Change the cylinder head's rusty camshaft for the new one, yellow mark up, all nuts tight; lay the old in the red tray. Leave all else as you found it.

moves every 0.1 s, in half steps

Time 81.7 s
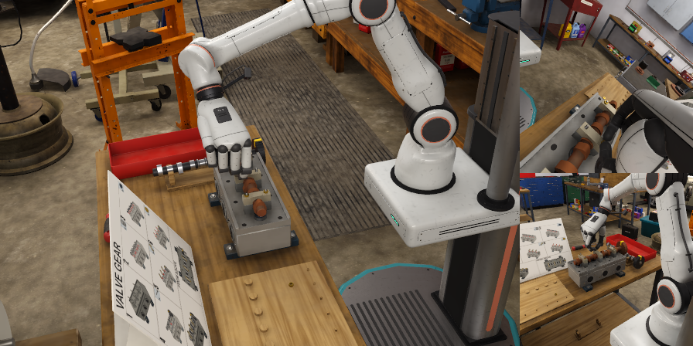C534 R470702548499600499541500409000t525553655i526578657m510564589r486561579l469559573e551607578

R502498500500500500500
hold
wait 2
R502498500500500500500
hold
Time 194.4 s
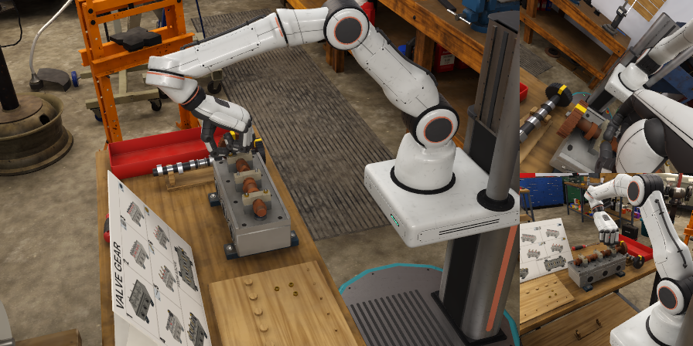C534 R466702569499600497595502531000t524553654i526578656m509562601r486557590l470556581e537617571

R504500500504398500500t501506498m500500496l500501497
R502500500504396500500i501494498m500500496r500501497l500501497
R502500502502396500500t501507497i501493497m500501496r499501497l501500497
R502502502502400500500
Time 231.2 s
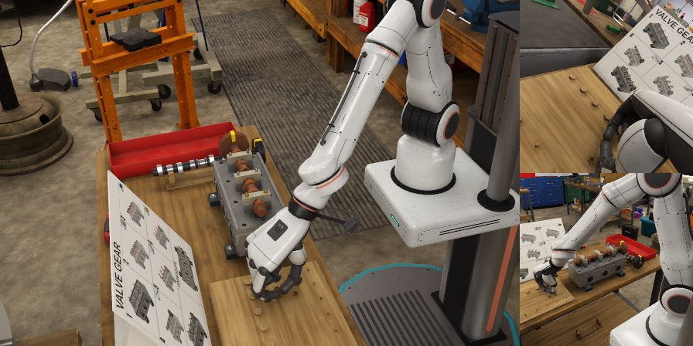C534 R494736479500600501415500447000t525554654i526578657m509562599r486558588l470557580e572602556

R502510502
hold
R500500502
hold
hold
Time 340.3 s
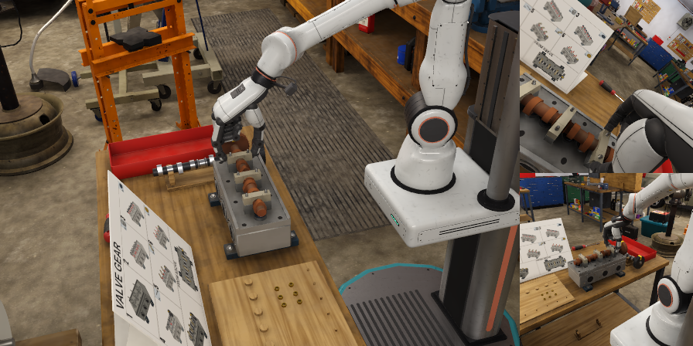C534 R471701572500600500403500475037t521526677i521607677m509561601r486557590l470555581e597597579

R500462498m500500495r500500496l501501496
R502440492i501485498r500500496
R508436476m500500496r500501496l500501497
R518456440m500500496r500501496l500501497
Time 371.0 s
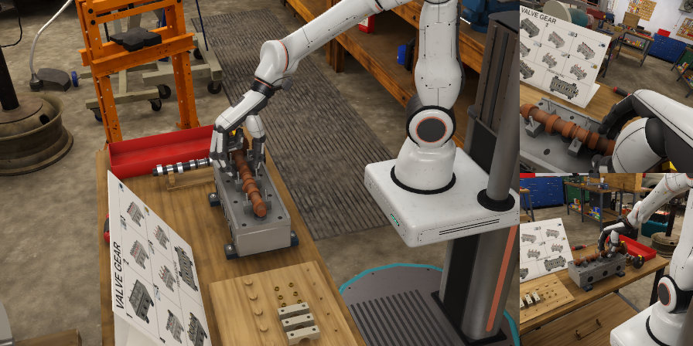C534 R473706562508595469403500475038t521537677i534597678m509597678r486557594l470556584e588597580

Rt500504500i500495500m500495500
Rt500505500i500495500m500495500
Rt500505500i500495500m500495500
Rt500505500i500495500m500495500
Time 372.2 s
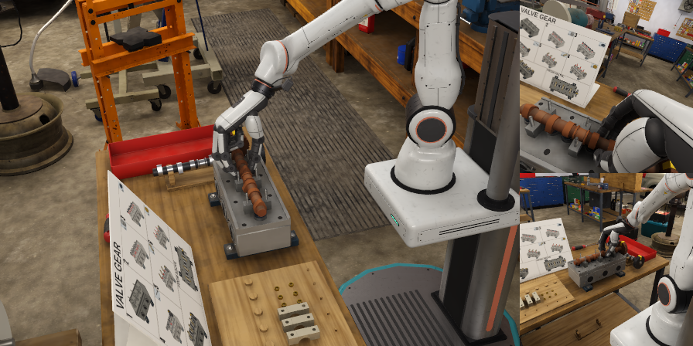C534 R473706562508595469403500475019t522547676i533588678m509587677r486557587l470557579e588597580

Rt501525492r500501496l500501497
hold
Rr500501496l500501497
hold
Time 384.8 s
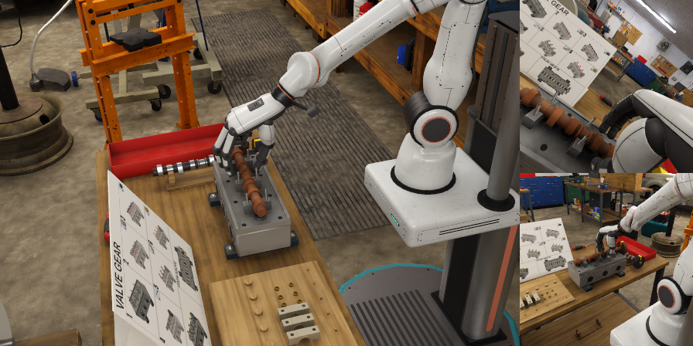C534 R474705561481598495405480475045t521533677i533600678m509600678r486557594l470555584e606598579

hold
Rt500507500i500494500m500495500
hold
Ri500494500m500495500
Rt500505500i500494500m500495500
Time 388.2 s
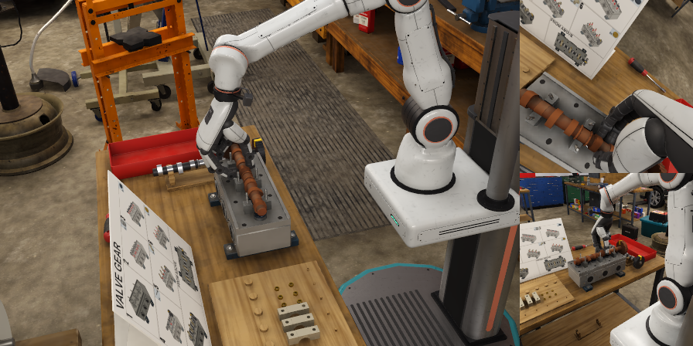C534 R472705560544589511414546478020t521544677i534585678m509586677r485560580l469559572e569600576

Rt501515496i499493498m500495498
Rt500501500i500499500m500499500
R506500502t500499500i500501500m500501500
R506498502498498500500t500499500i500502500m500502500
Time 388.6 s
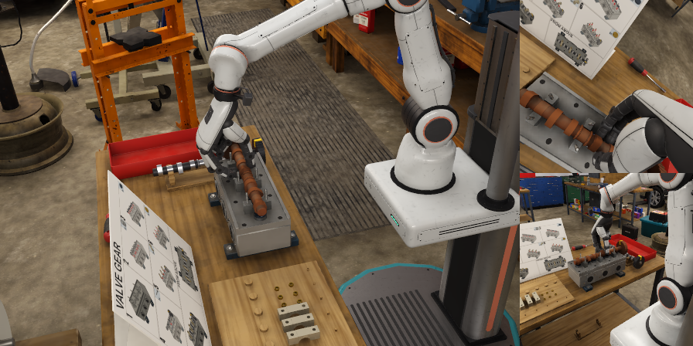C534 R472705560544589511414546478023t521542677i534587678m509588677r485560580l469559572e569600576

R508500502496498512500t500498500i500502500m500502500
R512500502494500524500t500497500i500502500m500502500
R514496502492500530500t500493499i499509499m500509500r500500504l500498504
R512496502492500532500t500489499i500513499m500516500r500498505
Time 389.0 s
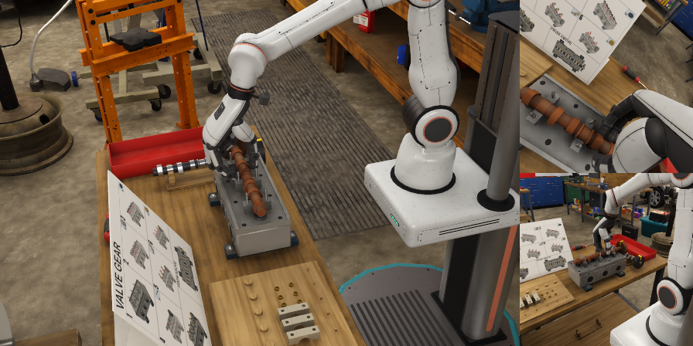C534 R473705561531595508408532476031t521539677i534591678m509592677r485560581l469559573e579598577

R510496502492500532500t500489499i499517499m500518500r501496506l501497508
R508496504490498530500i500509500m500508500r500498508l501498506
R506500508492498524500t500497500m500500501l501500505
R504504512496498516500i500498500r500501505l501500502
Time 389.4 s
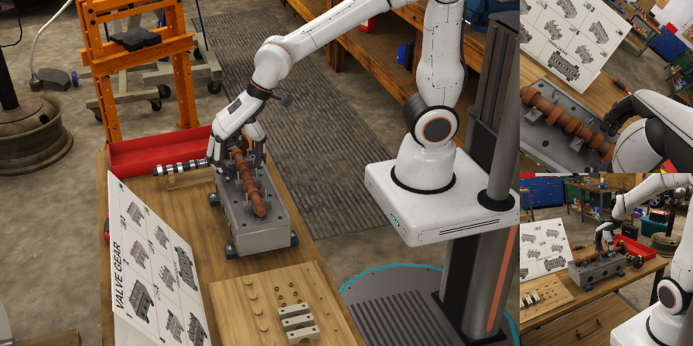C534 R474705561509600502404510474055t521528676i534605677m509605678r486557590l469556582e592597579

R502506512496496512500m500498500r500500503l501500503
R502506512496496510500r500500503l500500502
R504508512498498510500i500500501l500500502
R502506510498498510500
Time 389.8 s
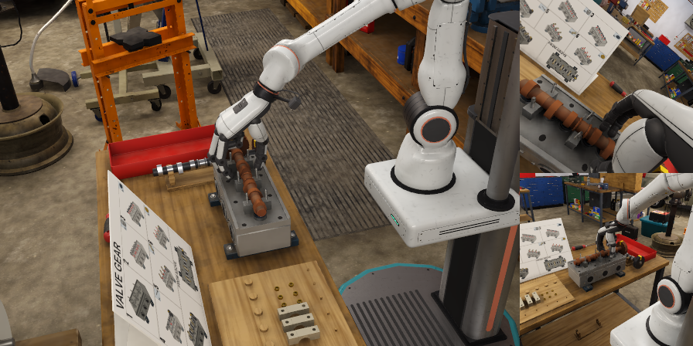C534 R474707564502600501404502472054t521528676i534604678m509604678r486557594l469556584e595597579

R502502508498498506500
hold
R500500500
hold
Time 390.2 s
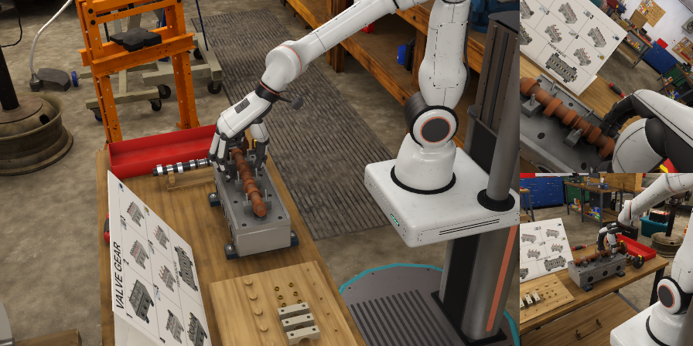C534 R473707564500600500404500471054t521528676i534604678m509604678r486557594l470556584e596597579

hold
hold
R502500500
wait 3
Rt500505500i500494500m500496500
hold
Ri500494499m500496500
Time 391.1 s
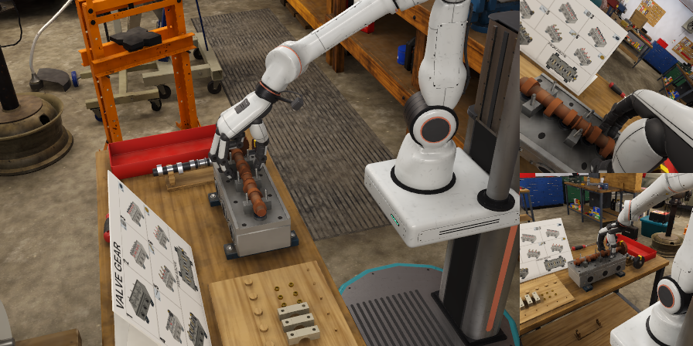C534 R473707564500600500404500471047t521532676i534600678m509601678r486557594l470556584e596597579

Rt500504500i500494499m500496500
Rt500504500i500494500m500496500
Ri500496500m500496500
Rt500504500i500496500m500496500
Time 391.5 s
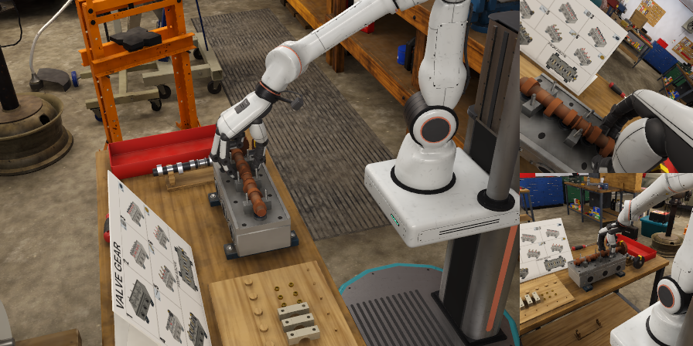C534 R473707564500600500404500471037t521536677i534593678m509596678r486557594l470556584e596597579

Rt500504500i500495500m500496500
Rt500504500m500496500
Rt500501500i500496500m500496500
Rt500499500i500495500m500496500
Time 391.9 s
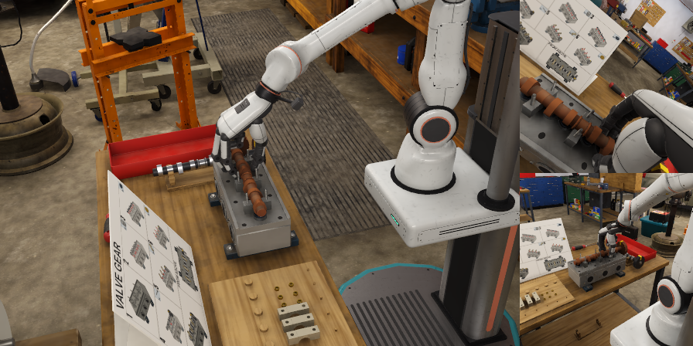C534 R474707564500600500404500471030t521539677i534588678m509591678r486557594l470556584e596597579

Ri500495500m500496500
Ri500495500m499500500
Rt501511498i499497499m500496499r500500498l501500499
Rt502521495i498492497m499492497r500500496l501500496
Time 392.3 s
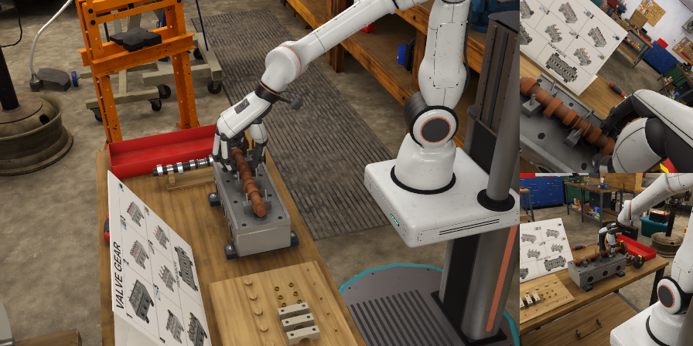C534 R473707564500600500404500471028t521538677i534585678m509590678r486557594l470556584e596597579

Rt502529492i498488495m500488495r500500496
Ri498488495r500500496l501501496
Rt502527492i498486495m500487495r500500496l501501496
Rm499487495r500501496
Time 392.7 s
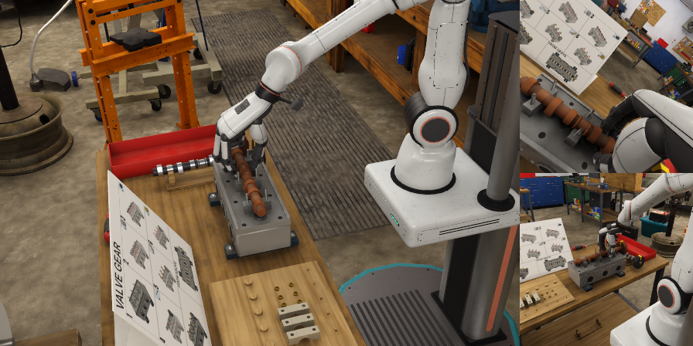C534 R474708564500600500404500471023t521541676i534585677m509588677r486557587l470557578e596597579

Rr500501496l500501497
Ri498487496r500501496l500501497
hold
Rr500501496l500501497
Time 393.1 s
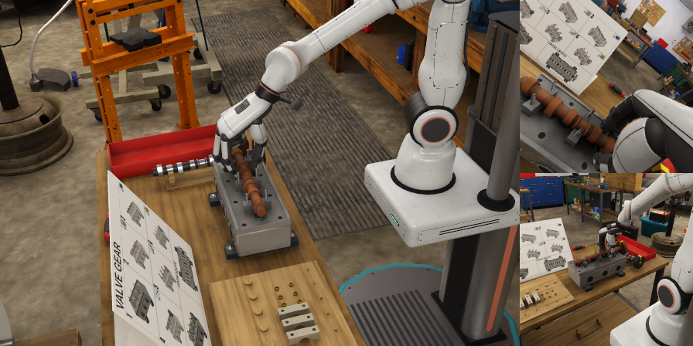C534 R474708564500600500404500471023t521541677i534585678m509588677r486558583l470558575e596597579

hold
hold
Rr499502498l500501499
hold
hold
R500496500
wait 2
R500490502
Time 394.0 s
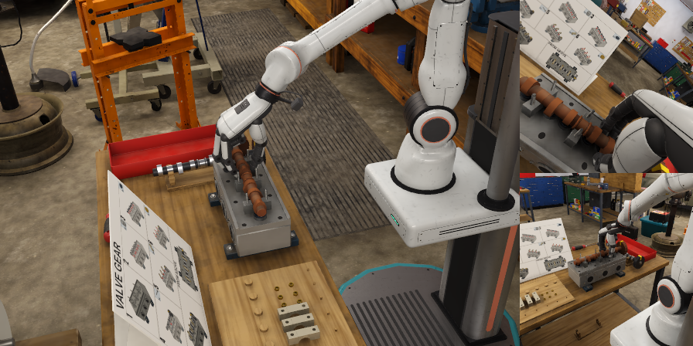C534 R473708564500600500404500471023t521541677i534584678m509588677r486560580l469560573e596597579

R500486502
R500482500
R500476500
R500472502
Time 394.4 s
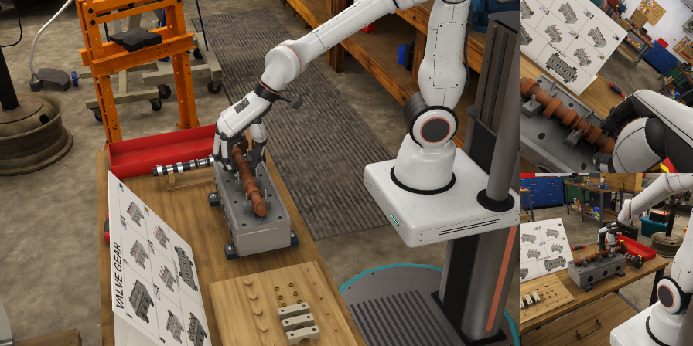C534 R473706564500600500404500471024t521541677i534585678m509588678r486560580l469560573e596597579

R502472502
R502466502
R502466500
hold
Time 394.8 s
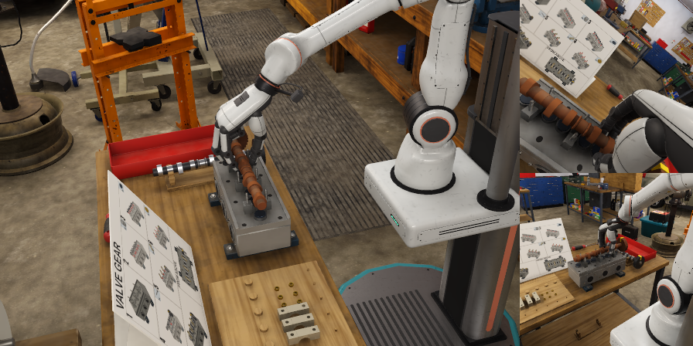C534 R474702564500600500404500471024t521541677i534585678m509588678r486560580l469560573e599597579

hold
hold
hold
hold
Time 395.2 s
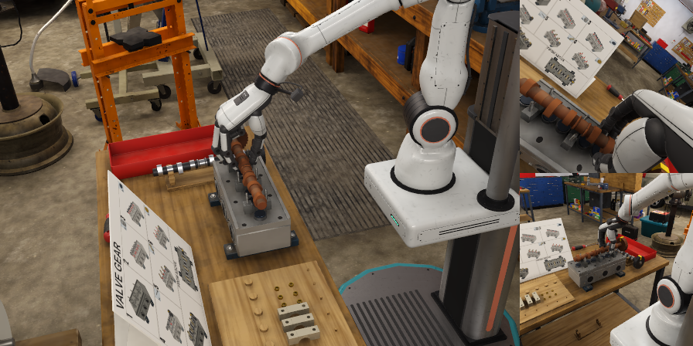C534 R474702564500600500404500471024t521541677i534585678m509588678r486560580l469560573e599597579

R502490502
hold
hold
hold
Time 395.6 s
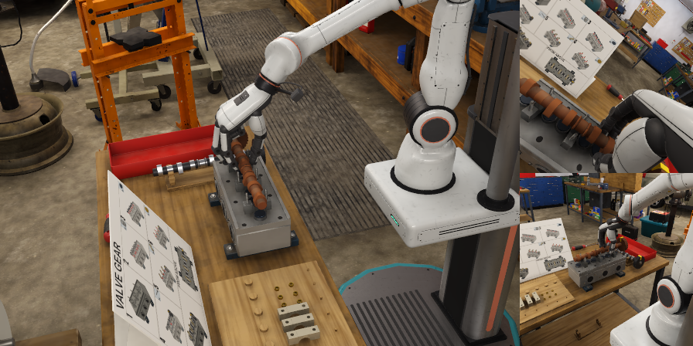C534 R474702564500600500404500471024t521541677i534585678m509588678r486560580l469560573e599597579

R502478500
R502462500
R500442502
R498430506500504500500
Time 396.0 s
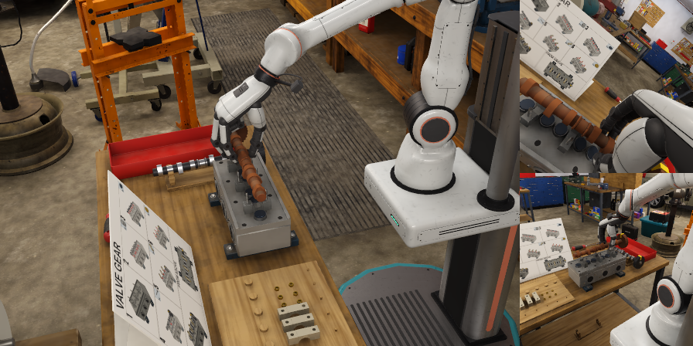C534 R473695564500600500404500471024t521541677i534585678m509588678r486560580l469560573e601597579

R484432526500518500500
R468444546500532500500
R456462562500542500500t503528491r500501499
R454476566500544500500
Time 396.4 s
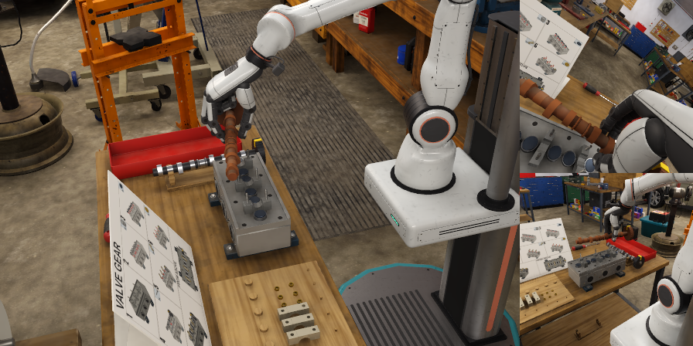C534 R466686574500600499400500496024t521541677i534585678m509589678r486560579l469560572e600597579

R456492568502544500500
R454502570502544502500
R454508570502542502500
R456510570504542502500
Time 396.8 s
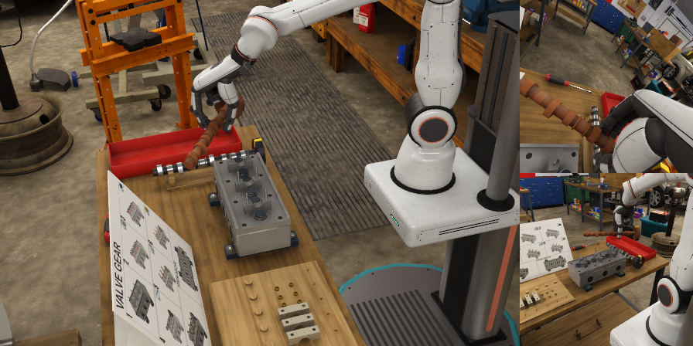C534 R456689589501600498404501528024t521541677i534585678m509589678r486561579l469560572e590597579

R456510570504542502500
R456510570504542502500
R456510570504542502500
R456510570502542502500
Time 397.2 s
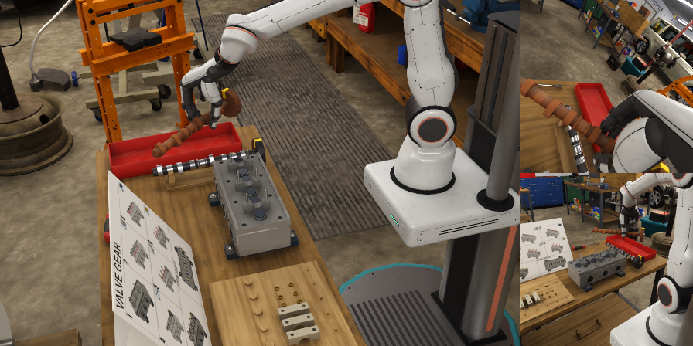C534 R446694604501600498418502557024t521541677i534585678m509589678r486561579l469560572e576598580

R456510570502542502500
R456510570504542502500
R458512570504544502500
R460514570504542500500
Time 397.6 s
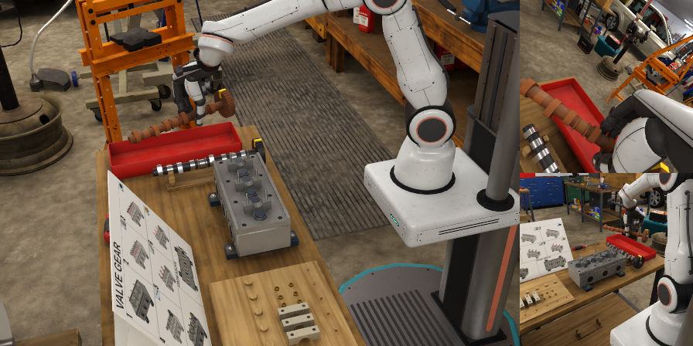C534 R436698620500600498441502581024t521541677i534585678m509589678r486561579l469560572e560603583

R462516570504544500500
R464518566504542500500
R468528556506538498500
R474538546506530494500
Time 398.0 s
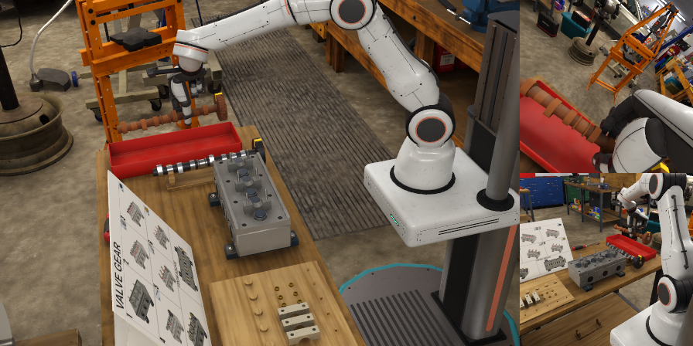C534 R428706633502600499467502595024t521541677i534585678m509589678r486561579l469560572e543612587

R486540524506516490500
R496532508506506490500
R500512498
hold
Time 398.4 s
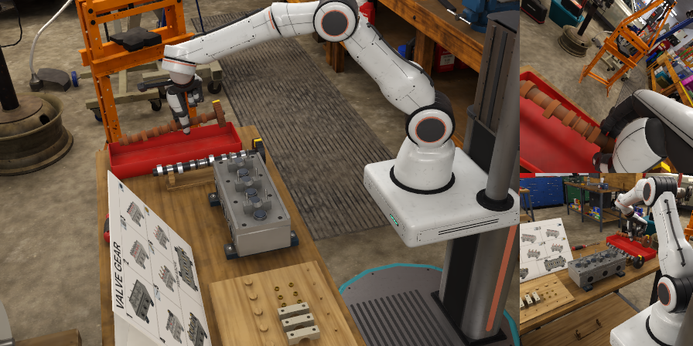C534 R427714635508600501473501596024t521541677i534585678m509589678r486561579l469560572e534620588

hold
hold
hold
hold
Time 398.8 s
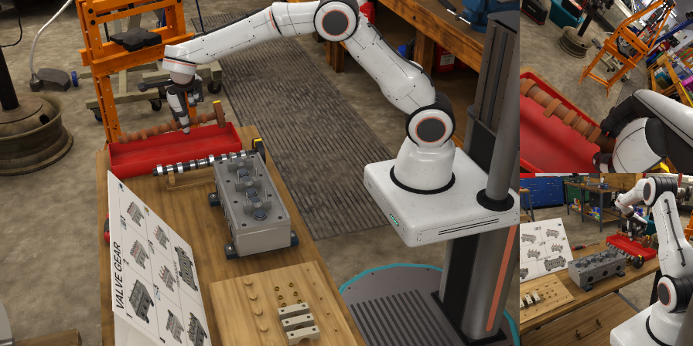C534 R427713635508600502472501596024t521542677i534585678m509589678r486561579l469560572e534619588

hold
R504486498
hold
hold
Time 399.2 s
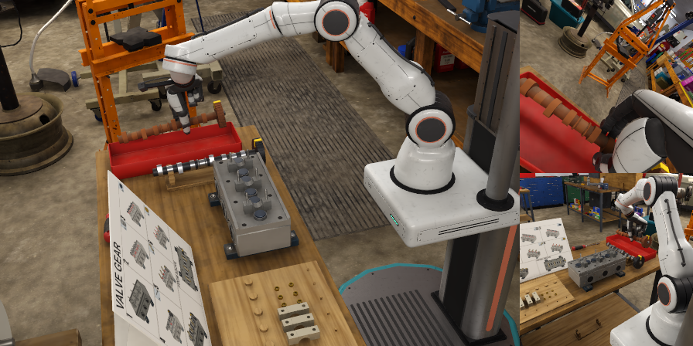C534 R427713635508600502472501596024t521541677i534585678m509589678r486561579l469560572e535619588

hold
R508508498502498500500
R512528496502494500500
R512546496
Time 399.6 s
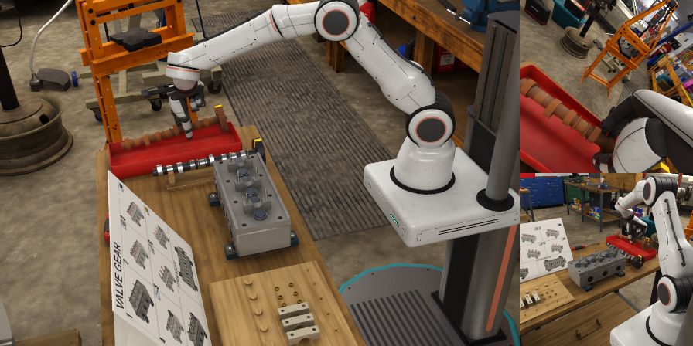C534 R429719635508600503470500595024t521541677i534585678m509589678r486561579l469560572e535619588

R506546498
R504540498
R502524498
R502506498
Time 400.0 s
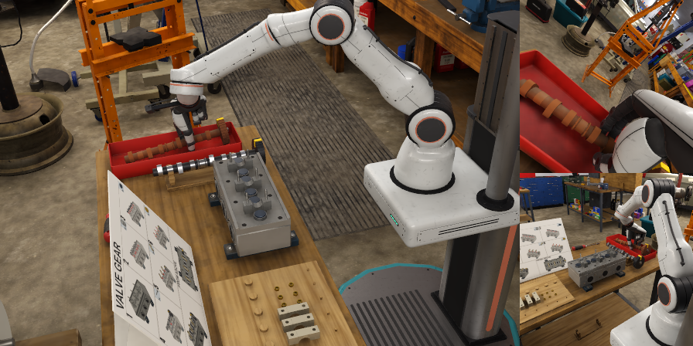C534 R429729635509600503470500595024t521542677i534585678m509589678r486561579l469560572e532622588

hold
R502486500
hold
hold
R502492498
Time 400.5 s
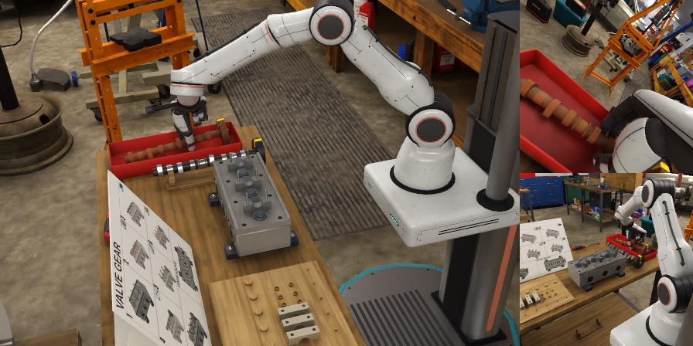C534 R429729635508600503470500595024t521542677i534585678m509589678r486561579l469560572e532622588

R502496498
R502498498
R502496500
R502496500
